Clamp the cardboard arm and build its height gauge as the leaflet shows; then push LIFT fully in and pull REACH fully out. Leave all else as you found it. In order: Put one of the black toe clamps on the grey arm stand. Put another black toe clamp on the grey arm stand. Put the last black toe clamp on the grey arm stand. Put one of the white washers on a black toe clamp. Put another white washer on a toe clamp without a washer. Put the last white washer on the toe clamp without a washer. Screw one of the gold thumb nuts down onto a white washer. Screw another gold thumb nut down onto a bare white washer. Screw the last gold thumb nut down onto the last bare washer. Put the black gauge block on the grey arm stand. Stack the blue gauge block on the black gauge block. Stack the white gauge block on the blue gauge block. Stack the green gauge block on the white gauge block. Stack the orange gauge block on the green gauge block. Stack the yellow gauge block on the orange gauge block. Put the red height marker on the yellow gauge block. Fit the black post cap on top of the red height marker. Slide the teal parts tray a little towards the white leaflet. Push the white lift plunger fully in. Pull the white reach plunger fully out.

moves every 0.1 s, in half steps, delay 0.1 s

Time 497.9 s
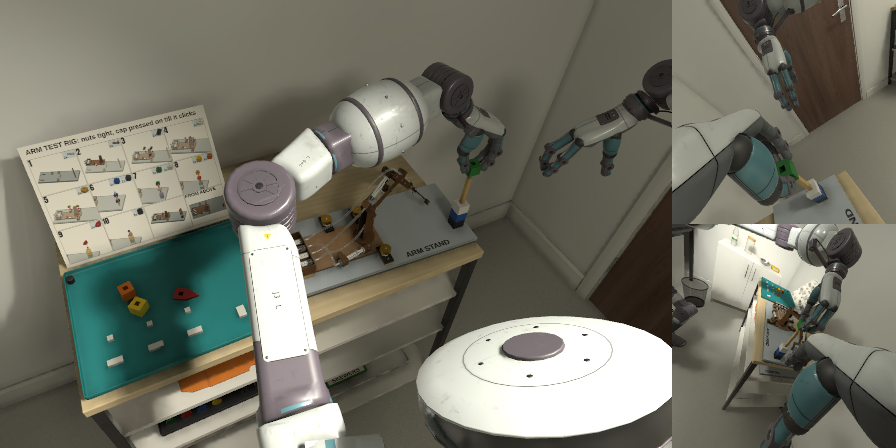C548 R650695476500600500400500500119t521486652i530630654m506630655e691638370 L587689475501600501409502458025t522466653i534420654m509420654e473649397

hold
hold
hold
L500502500498502499500
L500506500497504501500
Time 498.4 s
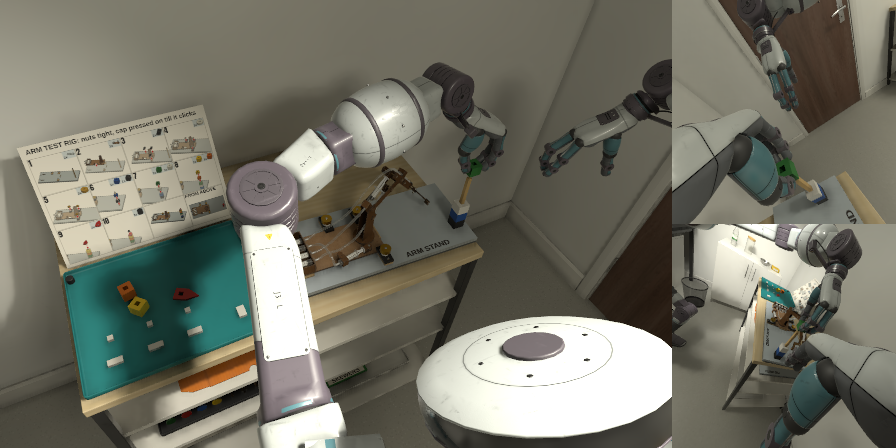C548 R650695476500600500400500500119t521486652i530630654m506630655e691638370 L588690475501600501409502458025t522466653i534420654m509420654e474650397

L500512500499504502500
L500514500
L500514500
L500512500
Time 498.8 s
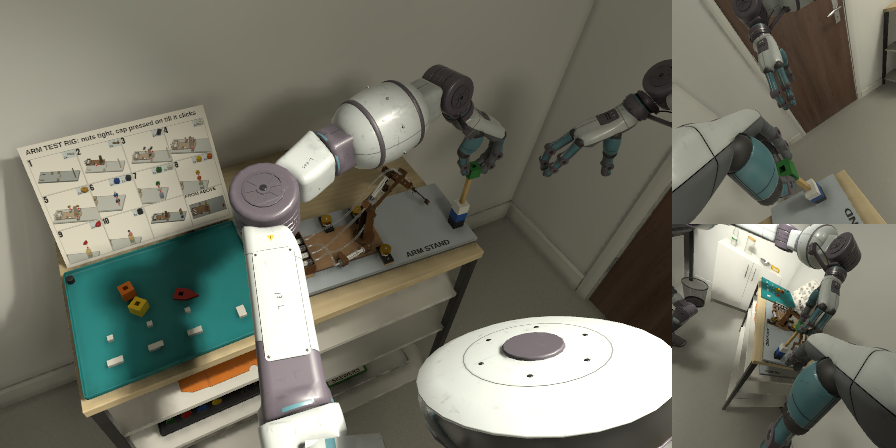C548 R650695476500600500400500500119t521486652i530630654m506630655e691638370 L588692475501600500408501461025t522466653i534420654m509420654e474652398

L500510500
L500508500
L500506500e498498499
L500506500e500498500
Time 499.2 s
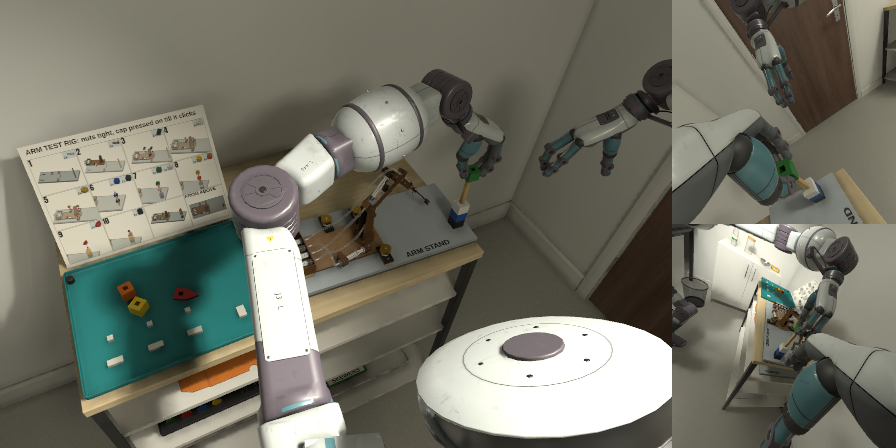C548 R650695476500600500400500500119t521486652i530630654m506630655e691638370 L588694475501600500408501461025t522466653i534420654m509420654e474653398

Lt500487497m499505499e502496501
hold
hold
hold
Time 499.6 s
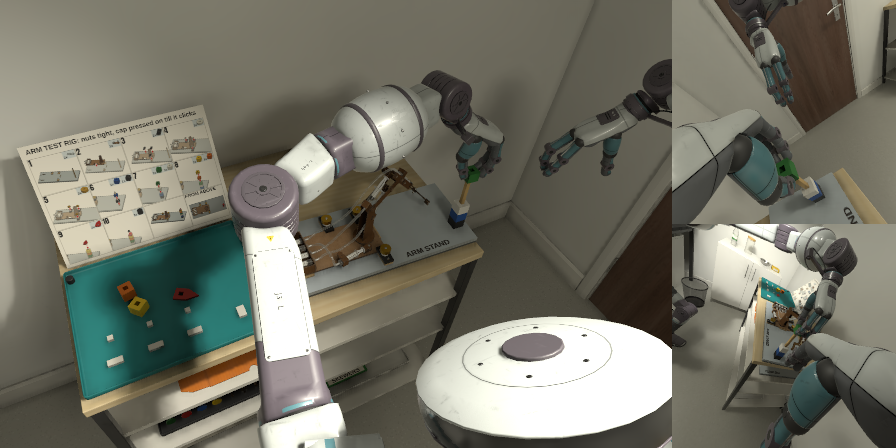C548 R650695475500600500400500500119t521486652i530630654m506630655e691638370 L588695475501600500408501461025t522466653i534420654m509420654e474652398

L500524500
L501548498
L502568501
L501570503e496534505
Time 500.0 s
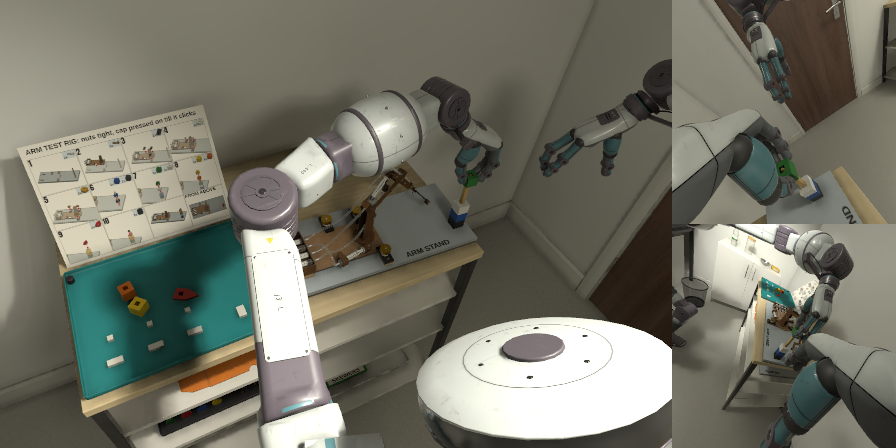C548 R650695475500600500400500500119t521486652i530630654m506630655e691638370 L588700474500600500408501461025t521466653i534421654m509420654e473655398

L502564501e495528502
L501552498e497526503
L500534500e497516501
L502518501t501490498i500504499m500504499e498506499
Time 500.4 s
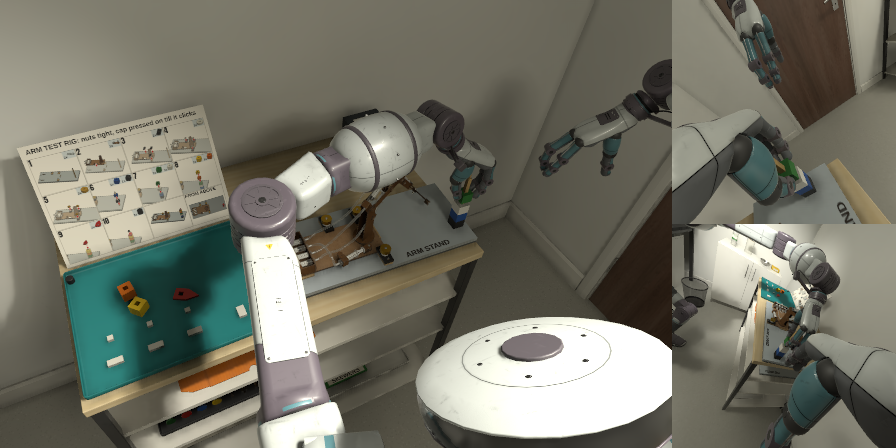C548 R650695476500600500400500500119t521486652i530630654m506630655e691638370 L588713475500600500408501460025t522466653i534421654m509420654e472662399

L502508501t500496500i500502500m500501500
Lt500501500i500499500m500499500
hold
Li500499500m500499500
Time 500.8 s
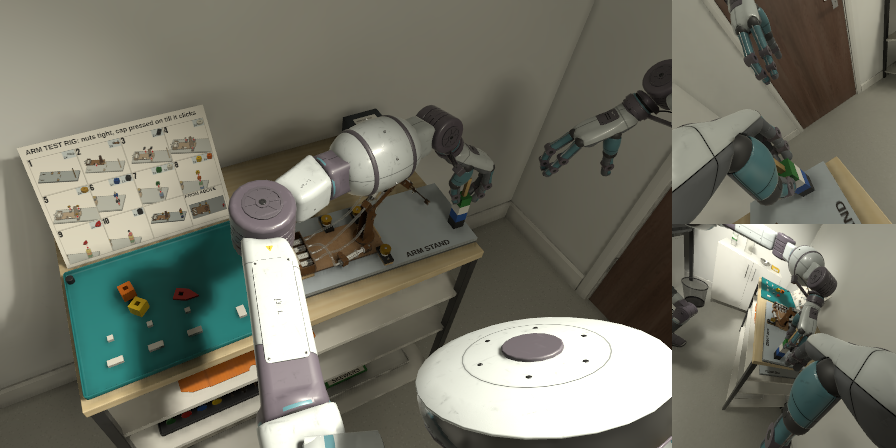C548 R650695475500600500400500500119t521486652i530630654m506630655e691638370 L588715475501600501408501460027t522467654i534420655m509420654e472662399

Lt500500499i500499500m500498500
Lt500502500i500497500m500496500
Lt500504500i500495500m500496500
Li500496500m500497500
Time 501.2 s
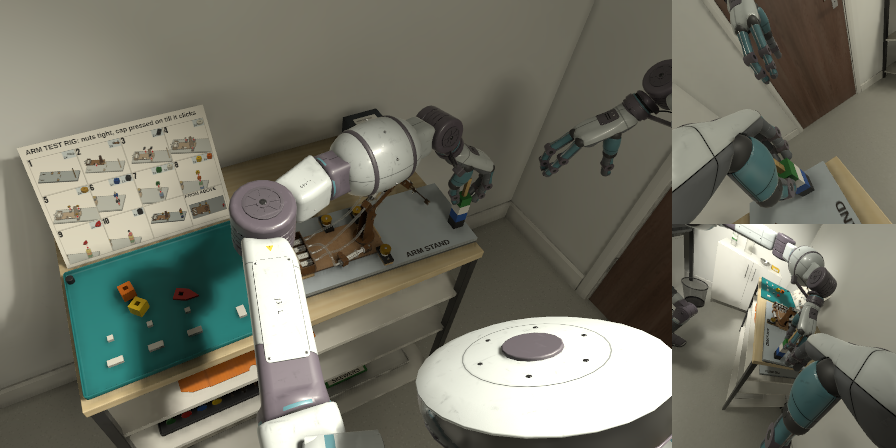C548 R650695476500600500400500500119t521486652i530630654m506630655e691638370 L588716475501600500408501461031t521469653i534419654m509417654e472663399

Lt500502500i500497500m500497500
Lt500499500i500498500
Lt500499500
hold
hold
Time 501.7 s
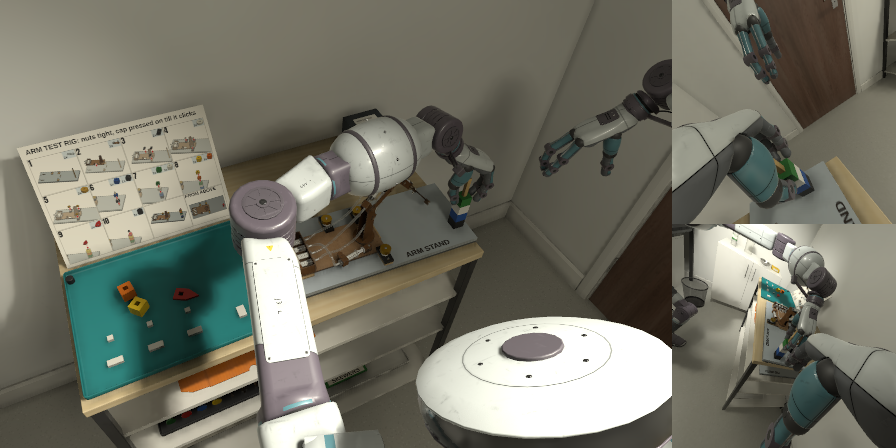C548 R650695476500600500400500500119t521486652i530630654m506630655e691638370 L588716475501600500408501461037t521471653i534414654m509413654e472663399

L500490500
L500480500
L500474500
L502472496t500502500i500498500m500498500
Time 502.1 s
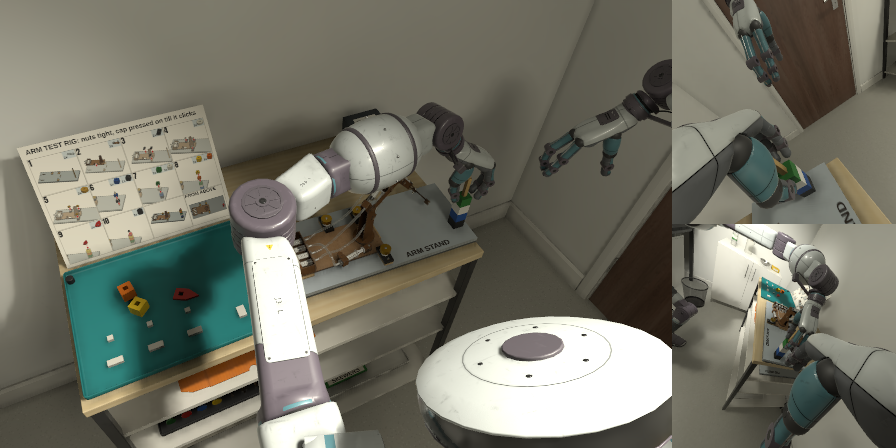C548 R650695476500600500400500500119t521486652i530630654m506630655e691638370 L588713475501600500408501461037t521471653i534413654m509413654e472662399

L504472474i500497500
L503472445500498500500e470468488
L487472427e448462479
L466472421500496500500e433466473
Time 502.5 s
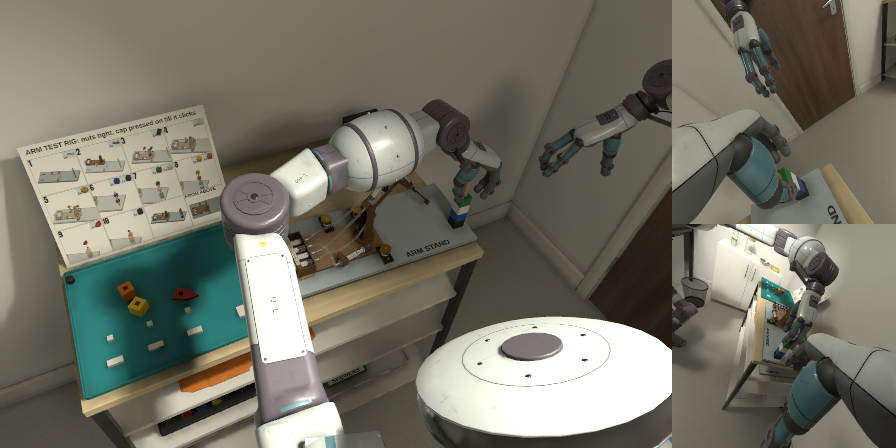C548 R650695476500600500400500500119t521486652i530630654m506630655e691638370 L588707467501600501408501460041t521473653i534411654m509411654e469657398

L438476429e418474464
L419486439498496499500e409482458
L407494453e408496456
L401498461498498499500e406504450
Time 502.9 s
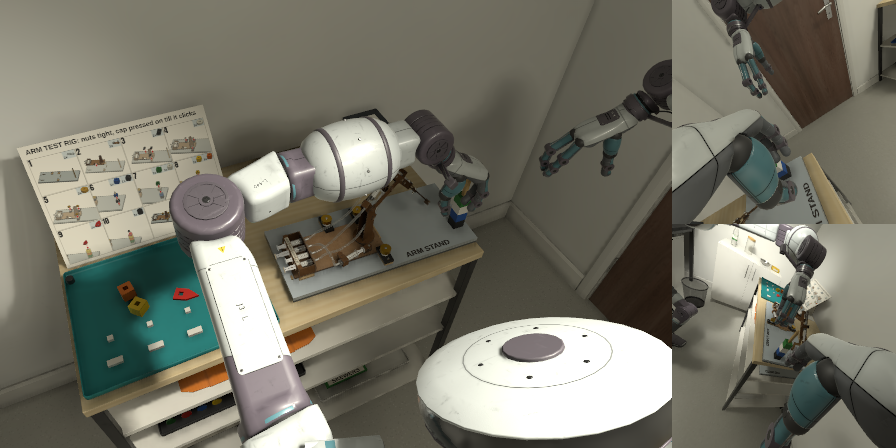C548 R650695475500600500400500500119t521486652i530630654m506630655e691638370 L574703452501600502410501457042t521473653i534410654m509411654e452651390

L398502469497498501500e411506448
L396502474497496501500e414510445
L394506480e418512442
L392508484497496501500
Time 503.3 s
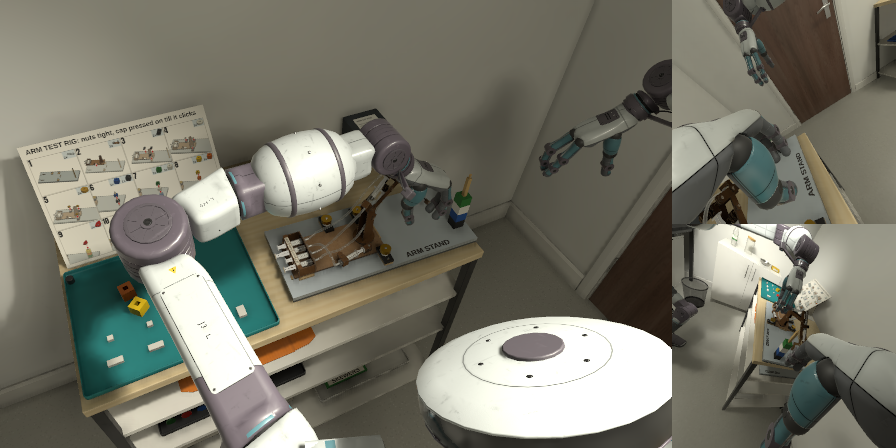C548 R650695475500600500400500500119t521486652i530630654m506630655e691638371 L552703445501600501411502455042t521473653i534410654m509411654e432652379

L393510486
L393512486499498502500e431520437
L394512489499496502500e435518437
L394512489e441520439
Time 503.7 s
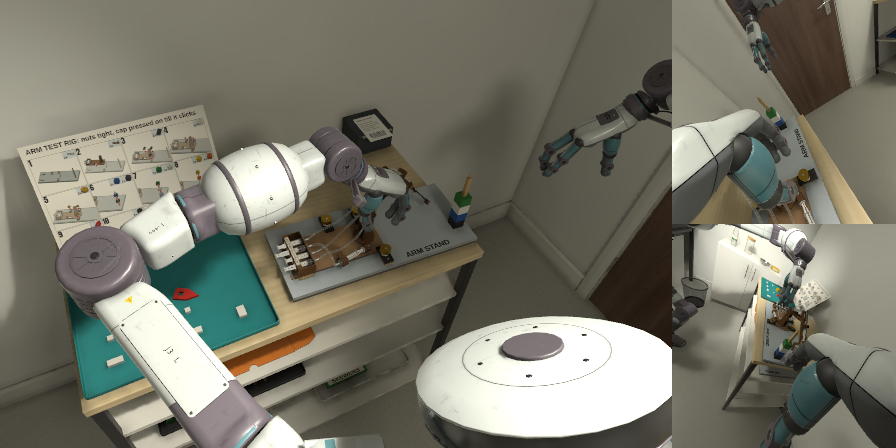C548 R650695476500600500400500500119t521486652i530630654m506630655e691638370 L529706442501600502412501453042t521473653i534410654m509411654e416656365

L394510491498496499500e446518437
L394514489e448516433
L396514490499498502500
L395514491499496502500
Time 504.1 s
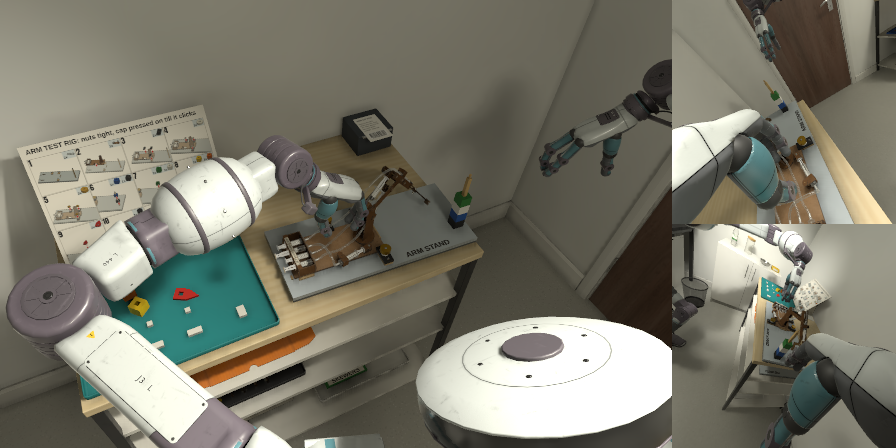C548 R650695476500600500400500500119t521486652i530630654m506630655e691638370 L506708440501600501413502451042t521473653i534410654m509411654e403660350

L395514491e461516436
L395516491499496502500
L395516491
L394516489497496501500
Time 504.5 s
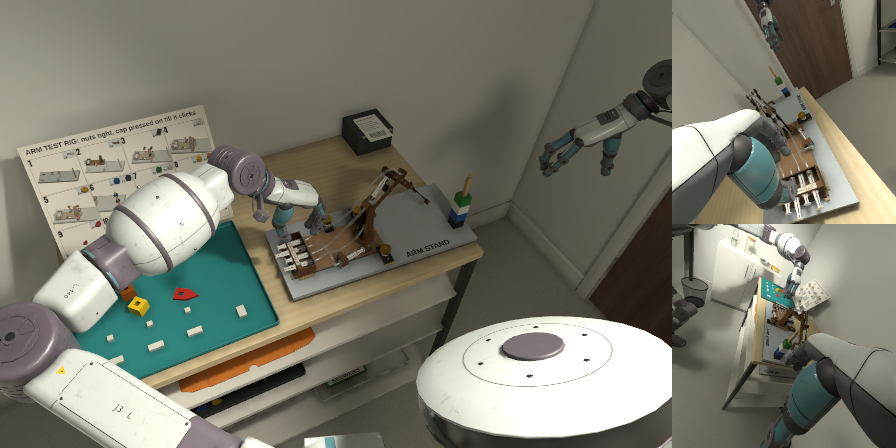C548 R650695475500600500400500500119t521486652i530630654m506630655e691638370 L483711438501600502414501448042t521473653i534410654m509411654e394665336

L396514490e474512442
L396516490500496500500e479508446
L397516488e481510447
L395516487499496502500e484510450
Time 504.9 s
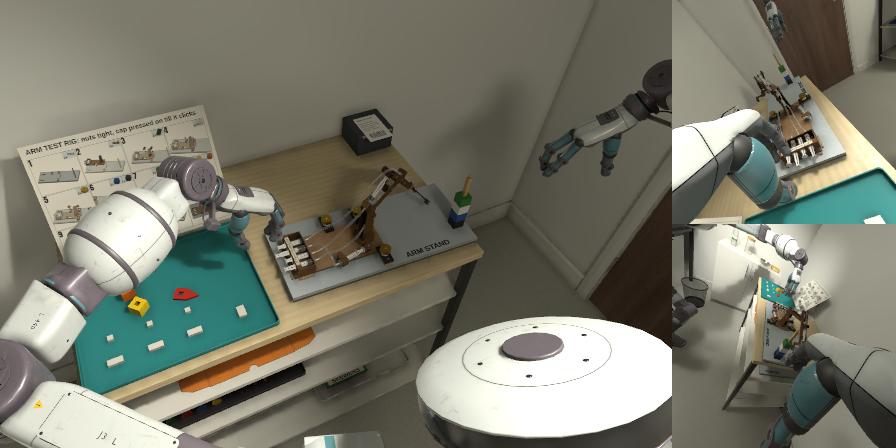C548 R650695476500600500400500500119t521486652i530630654m506630655e691638370 L460715435501600501416502446042t521473653i534410654m509411654e389668323

Re499502502 L396518485e489510454
L398518486499496502500e487510453
L398520484e489508459
L397516481499496502500
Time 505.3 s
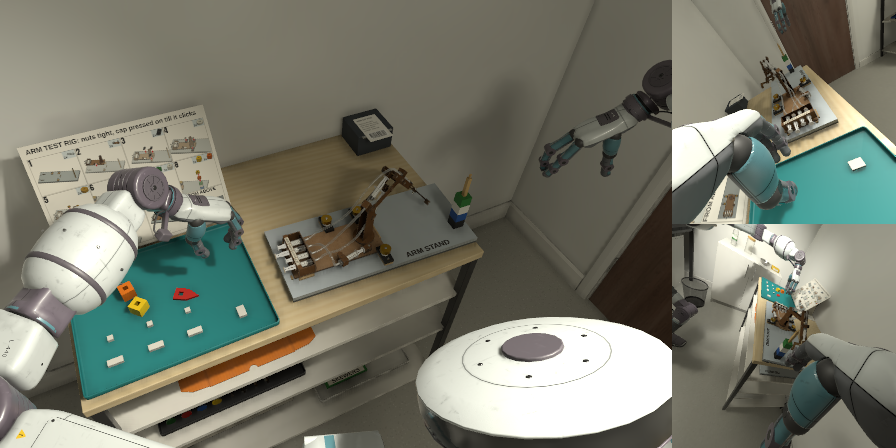C548 R650695476500600500400500500119t521486652i530630654m506630655e691638371 L437719432501600501417501444042t521473653i534410654m509411654e385671313

L399516478
L398518475500496500500
L402520475
L405518474499498502500
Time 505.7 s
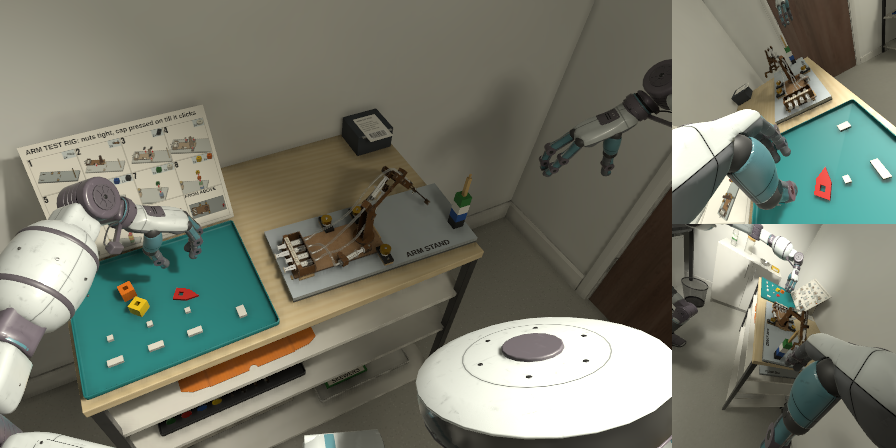C548 R650695476500600500400500500119t521486652i530630654m506630655e691638370 L414723427501600502419502442042t521473653i534410654m509411654e383673304

L416516474499496502500
L428512475
L440512477499498502500
L450510479
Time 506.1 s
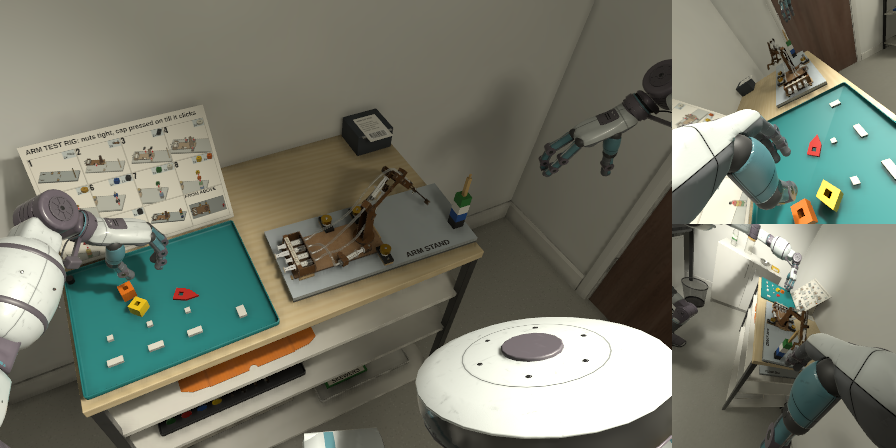C548 R650695476500600500400500500119t521486652i530630654m506630655e691638370 L397726421501600502420502440042t521473653i534410654m509411654e383674298

L462508482
L471506486499498502500
L478504491
L485502494
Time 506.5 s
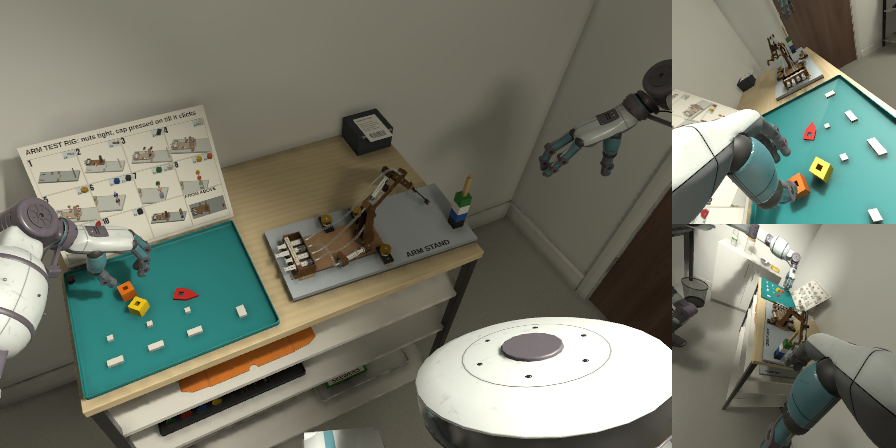C548 R650695476500600500400500500119t521486652i530630654m506630655e691638370 L389728418500600501421501439042t521473653i534410654m509411654e382675295

L493502497
L496500498
L498500499
hold
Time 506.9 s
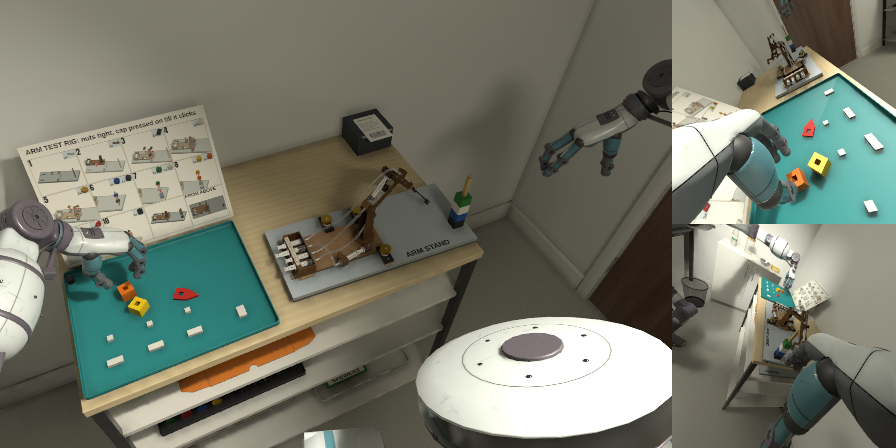C548 R650695476500600500400500500119t521486652i530630654m506630655e691638370 L387728417500600501421501439042t521473653i534410654m509411654e382675294

hold
L497514501e498494499
L497530501
L499536502
L500538500
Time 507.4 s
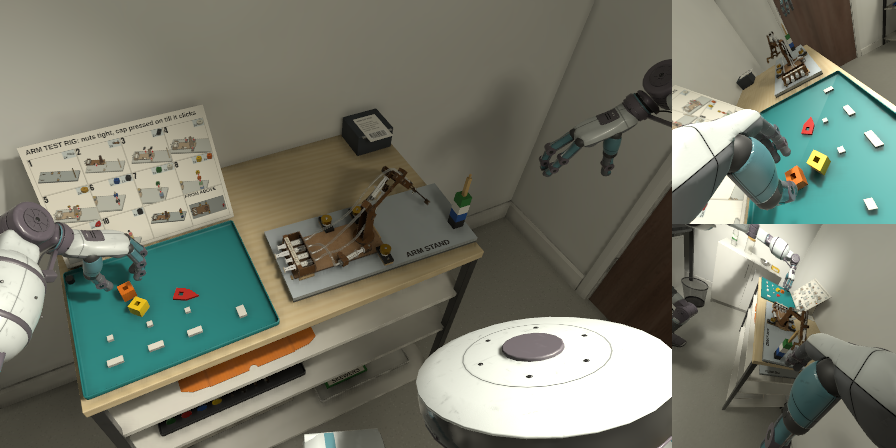C548 R650695476500600500400500500119t521486652i530630654m506630655e691638370 L387731417500600501421501439042t521473653i534410654m509411654e382674295

L500534500
L500526500
L500520500
L500514500
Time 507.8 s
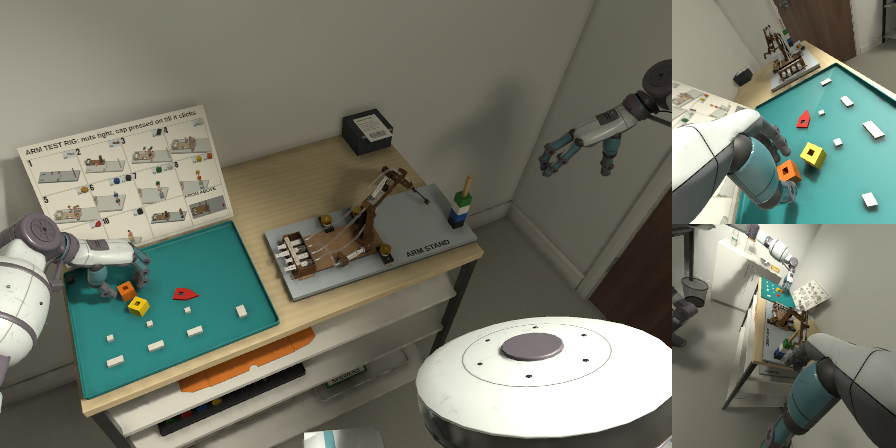C548 R650695476500600500400500500119t521486652i530630654m506630655e691638370 L387738417500600501421500439042t521473653i534410654m509411654e382676295

hold
hold
Lt500498500i500501500m500501500
Lt500495500i500505500m500505500
hold
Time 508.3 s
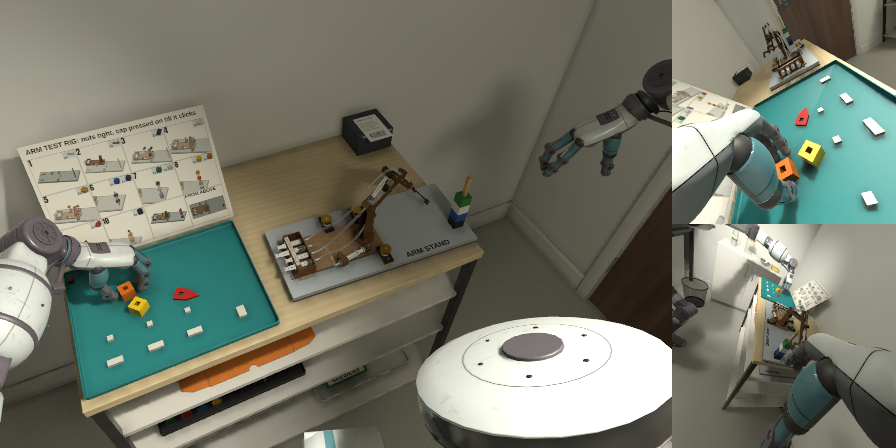C548 R650695476500600500400500500119t521486652i530630654m506630655e691638370 L387740418500600501421500439040t521472653i534411654m509411654e382676295

L500502500t500496500i500505500m500505500
Lt500496500i500505500m500505500
Li500505500m500505500
Lt500496500i500505500m500505500
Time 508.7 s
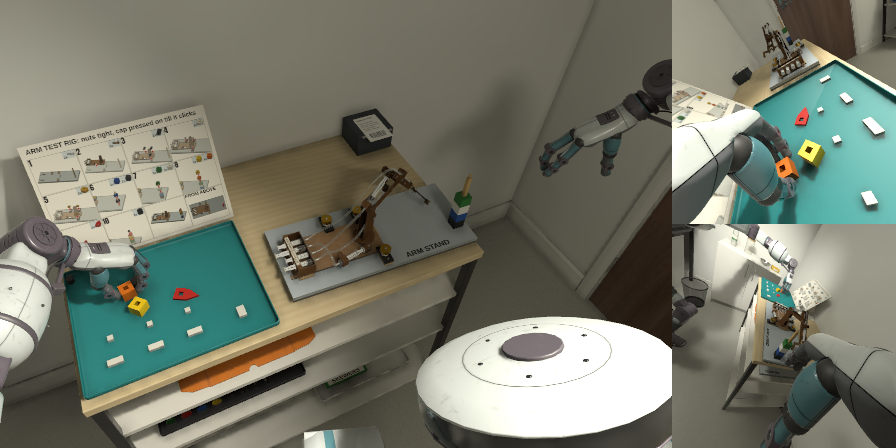C548 R650695476500600500400500500119t521486652i530630654m506630655e691638370 L387740418500600501421500439029t522467653i534418655m509418654e382676295

Lt500499500i499501500m500501500
Lt500493498i499502499m500502498
L500500500t501488497i499504499m500504498
Lt501486496i499506498m500506497
Lt501487497i499507498m500507498
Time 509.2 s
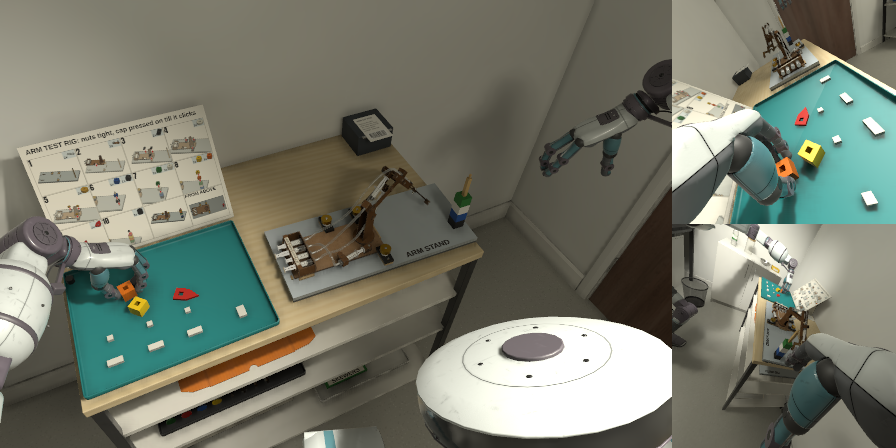C548 R650695476500600500400500500119t521486652i530630654m506630655e691638370 L387740418500600501421500439026t522465653i534419655m509419654e382676295

hold
L500494500
L500488500
L500484500
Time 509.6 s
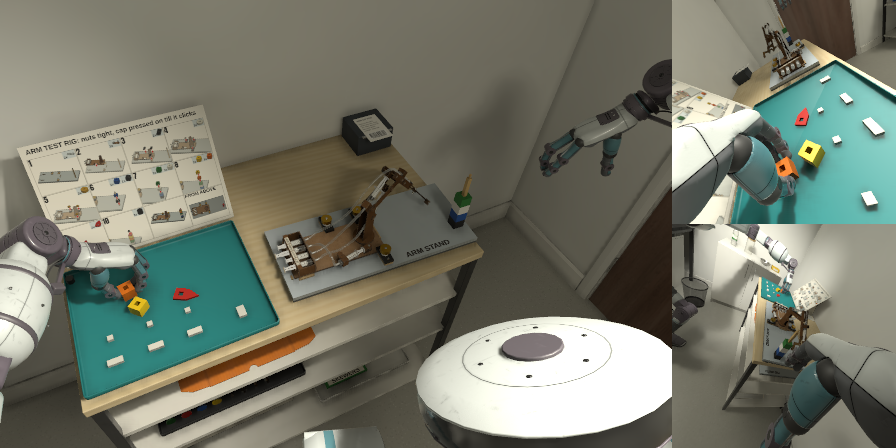C548 R650695476500600500400500500119t521486652i530630654m506630655e691638370 L387740418500600501421500439025t522465653i533419654m509420654e382676295

L500480500
L500470500
L500462500
L500460500
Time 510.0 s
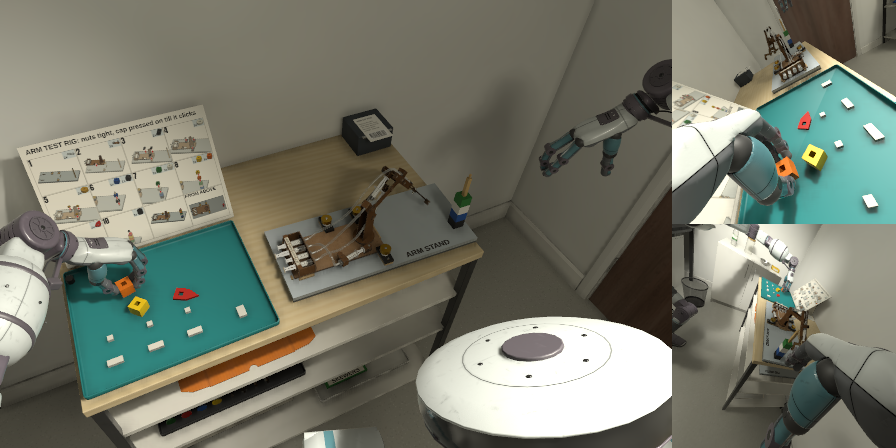C548 R650695476500600500400500500119t521486652i530630654m506630655e691638370 L387735418500600501421501439025t522465653i533419654m509420654e382675295

L499464502
L500478500
hold
hold
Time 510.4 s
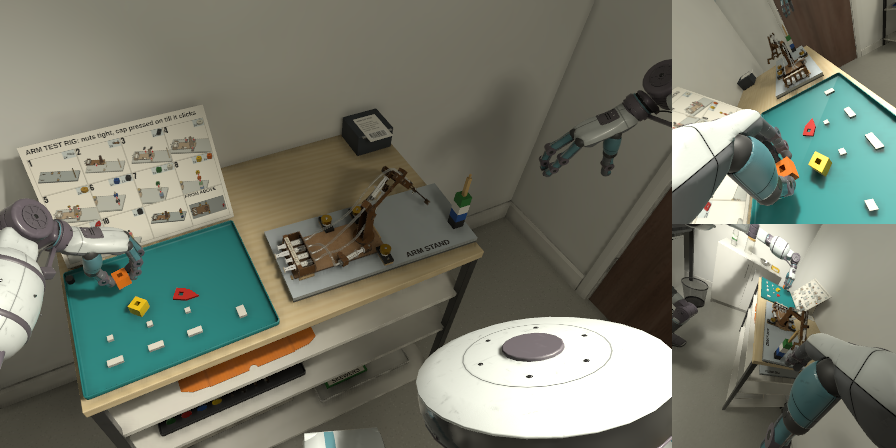C548 R650695476500600500400500500119t521486652i530630654m506630655e691638370 L387728417500600501421500439025t522465653i533419654m509420654e382674295

hold
L525490508
L554480516500502500500
L581472525500504500500
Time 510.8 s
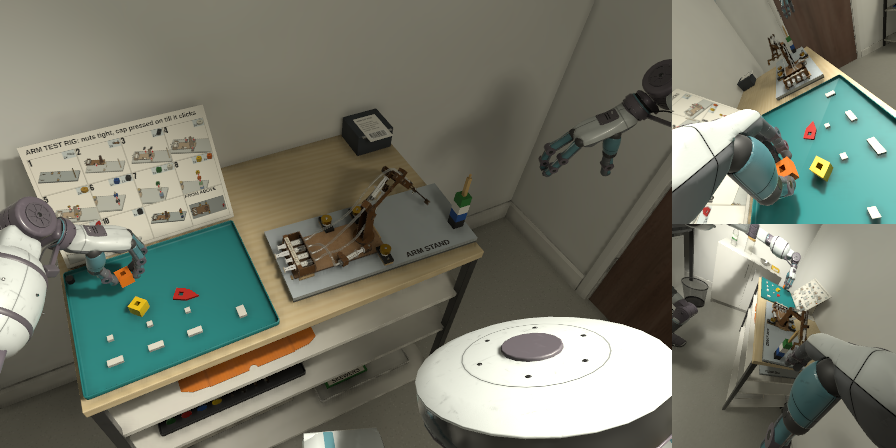C548 R650695475500600500400500500119t521486652i530630654m506630655e691638371 L390726419500600501421501439025t522465653i533419654m509420654e382674295

L594470528500504500500e501488524
L601472529500504500500e504486528
L601472529501504498500e504490532
L601474529501504498500e506492537
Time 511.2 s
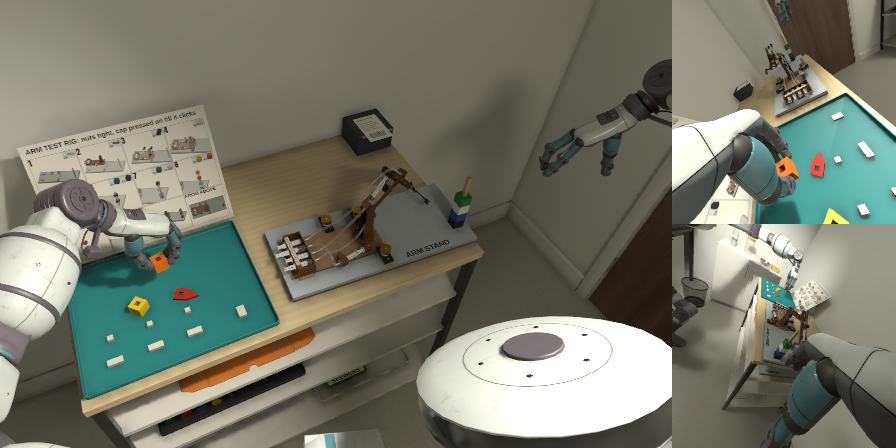C548 R650695476500600500400500500119t521486652i530630654m506630655e691638370 L411720424499600501419500442025t522465653i533419654m509420654e383672300

L601474529501504498500e507494540
L603472529501504498500e509488547
L601476529500504500500
L601474529500506500500
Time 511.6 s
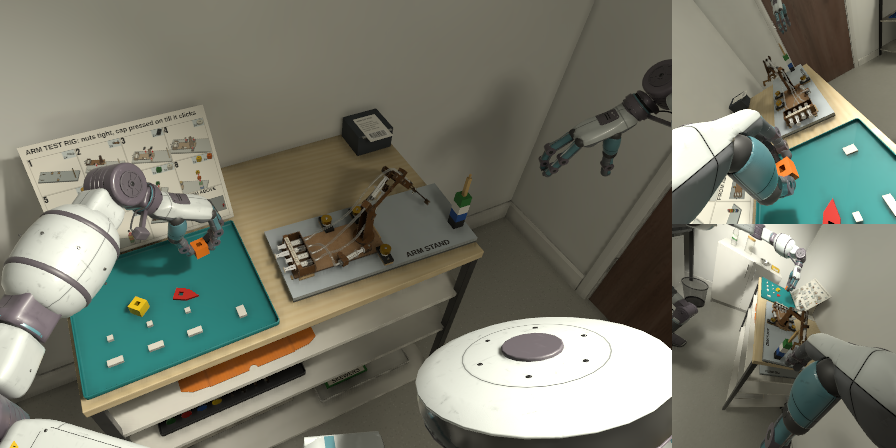C548 R650695476500600500400500500119t521486652i530630654m506630655e691638371 L433714431500600501417500444025t522465653i533419654m509420654e384670309

L601476529
L602476531501504498500e519482560
L602476531501504498500
L603476529501504498500
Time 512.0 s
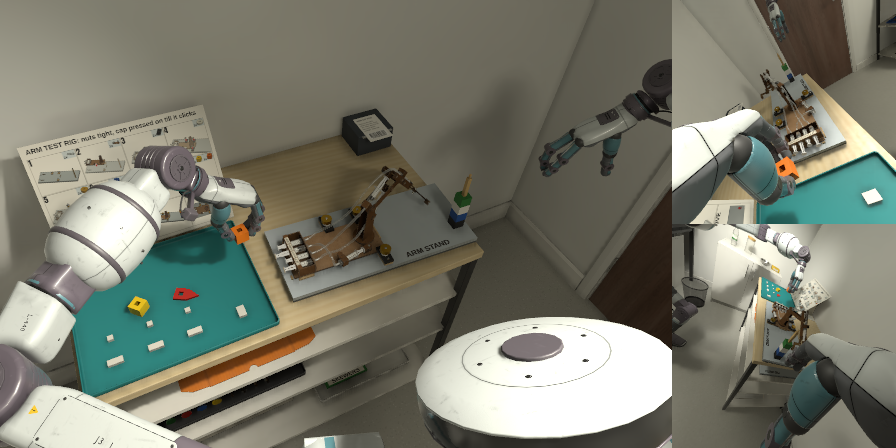C548 R650695476500600500400500500119t521486652i530630654m506630655e691638371 L455709437500600501415500447025t522465653i533419654m509420654e388667322

L601478529501504498500e529484566
L601478529500504500500e530476564
L603478529502504501500
L603480529503504499500
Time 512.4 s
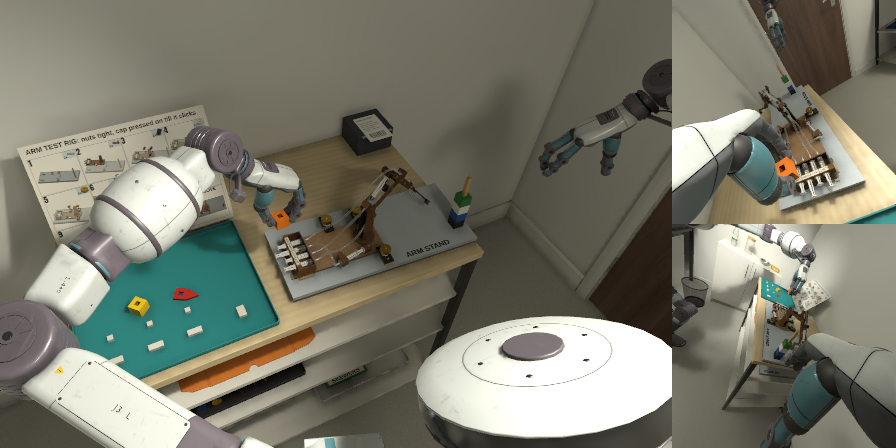C548 R650695475500600500400500500119t521486652i530630654m506630655e691638370 L478704443500600500414500450025t522465653i533419654m509420654e395663336

L603476529501504498500e541482569
L601480529501504498500e548476567
L603478529501504498500e551476566
L603482529500504500500e556480569
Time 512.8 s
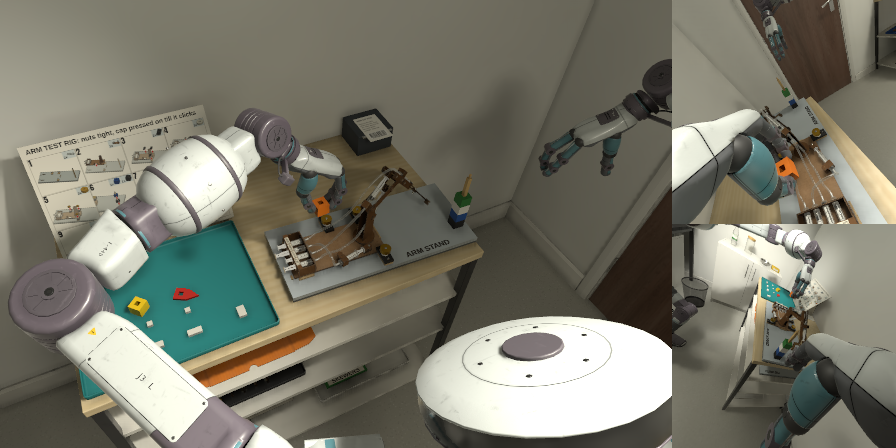C548 R650695476500600500400500500119t521486652i530630654m506630655e691638371 L500699450500600501412501452025t522465653i533419654m509420654e404659351

L603480529502504501500e558482565
L603480529503504499500e564480565
L603480529503504499500e565482562
L603482529501504498500e569480559
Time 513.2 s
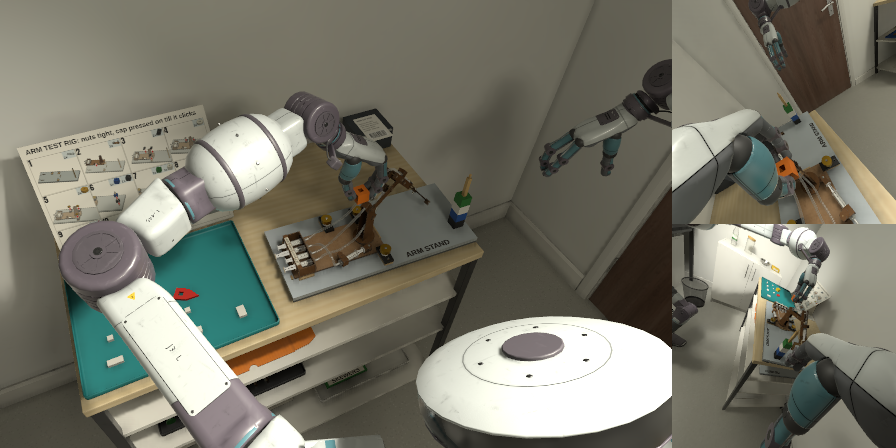C548 R650695476500600500400500500119t521486652i530630654m506630655e691638370 L523694457500600501411501455025t522465653i533419654m509420654e417654366

L603484529501504498500e575482559
L603484529502504501500e578484556
L603486529502504501500e580488552
L604484530503504499500e583488550
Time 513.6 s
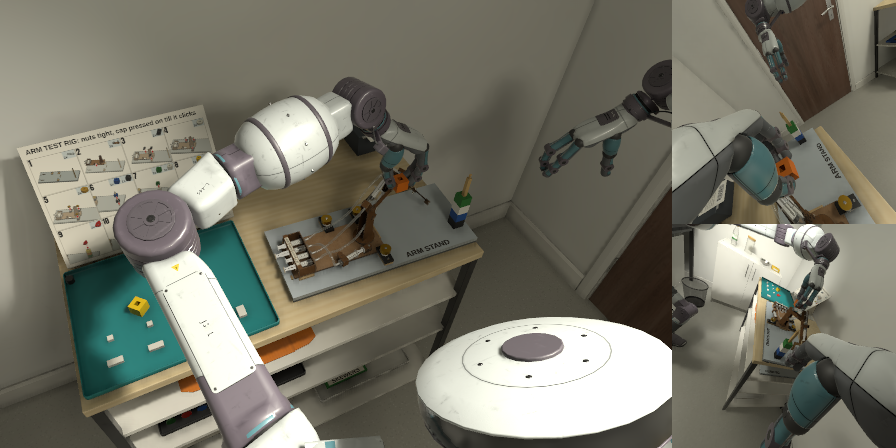C548 R650695476500600500400500500119t521486652i530630654m506630655e691638371 L546691463500600500409500458025t522465653i533419654m509420654e434650380

L603486529501504498500e587490547
L601490529501504498500e590490544
L599490528503504499500e587490536
L590494524e580496531
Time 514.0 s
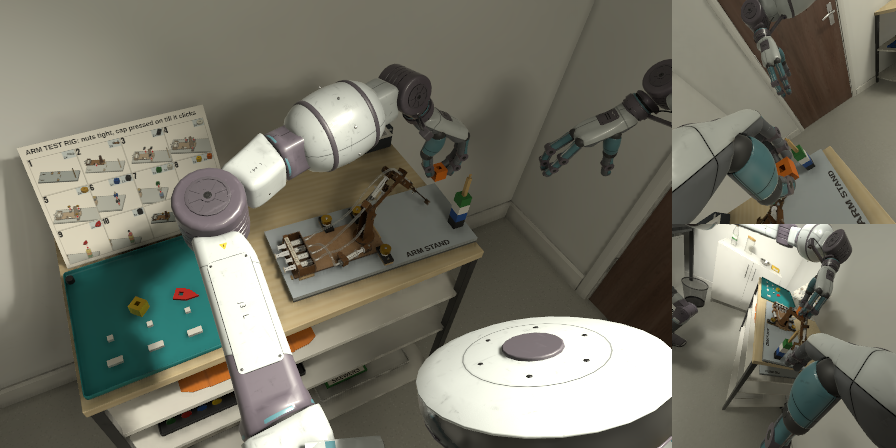C548 R650695476500600500400500500119t521486652i530630654m506630655e691638370 L568688469501600500408501461025t522465653i533419654m509420654e454648390

L576498521502502501500e572500525
L556500517e557502519
L539506512501502498500e537502511
L525508508e523502507
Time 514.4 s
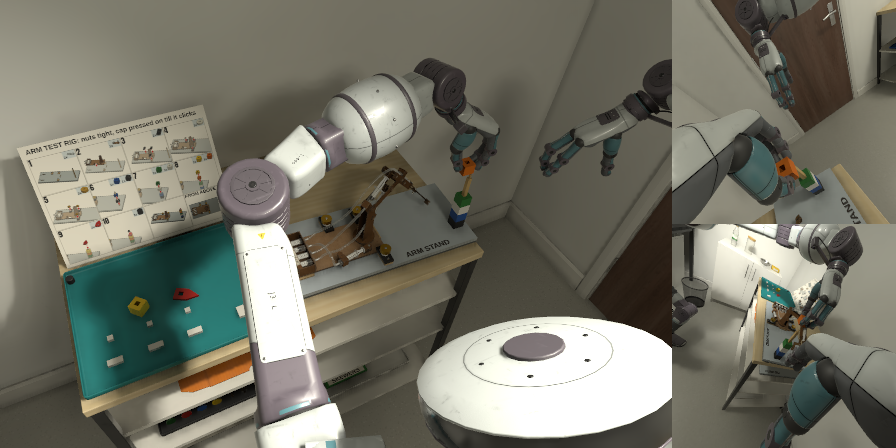C548 R650695475500600500400500500119t521486652i530630654m506630655e691638371 L584688474500600500407500463025t522465653i533419654m509420654e470647396

L517506505e512502503
L512508503e509506504
L508508501
L506504502
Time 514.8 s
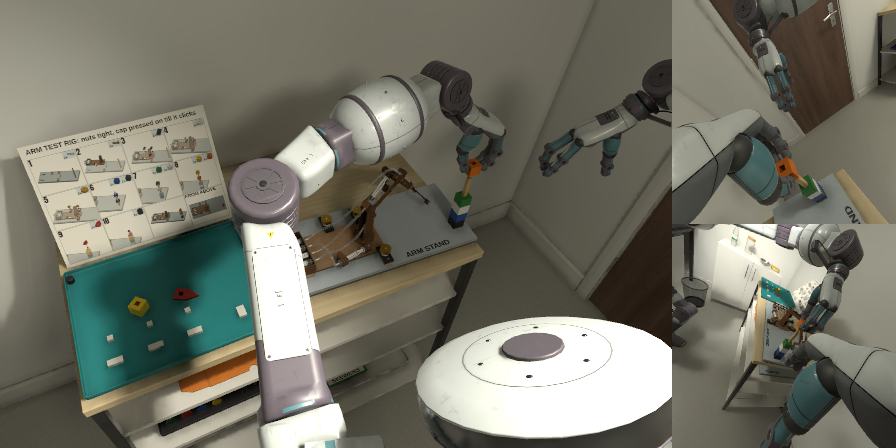C548 R650695475500600500400500500119t521486652i530630654m506630655e691638371 L587689475501600501407501463025t522465653i533419654m509420654e474648397

L502502501t500487497i500506499m499507498
L500500500
hold
hold
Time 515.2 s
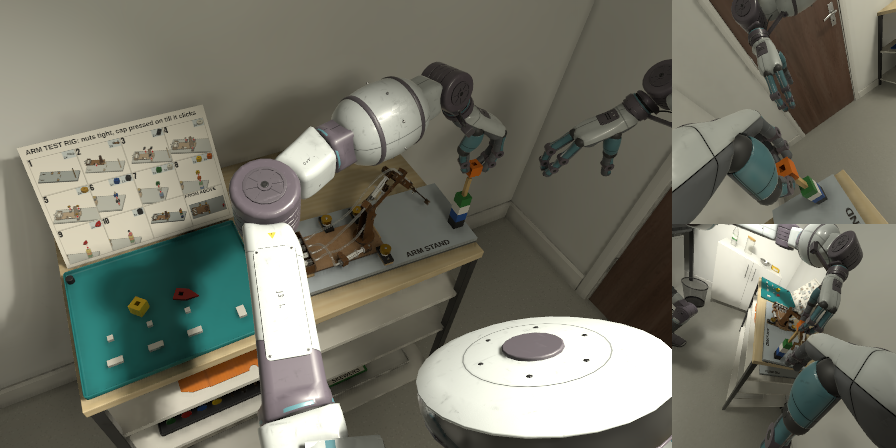C548 R650695476500600500400500500119t521486652i530630654m506630655e691638370 L588690475501600501407501463025t521465653i534419655m509420654e475649397

hold
L500502500
L498506499502500501500
L498510499
L500512500
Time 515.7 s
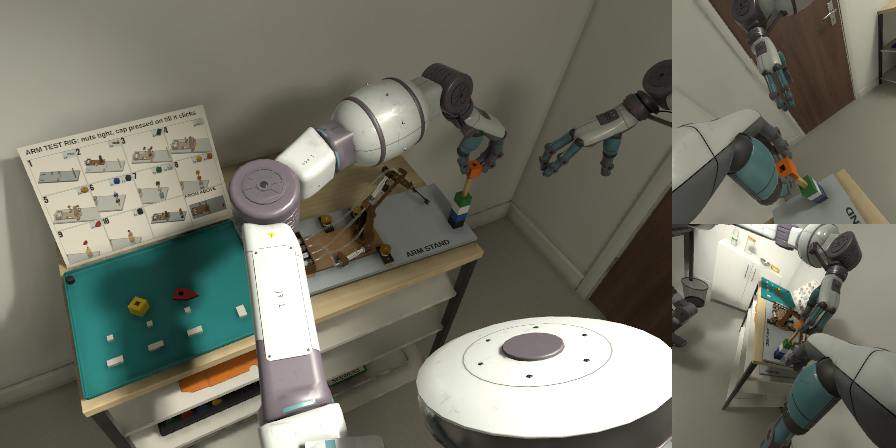C548 R650695476500600500400500500119t521486652i530630654m506630655e691638370 L588691475501600501407501463025t521465653i534420655m509420654e474649397

L500514500
L500514500
L500512500
L500508500
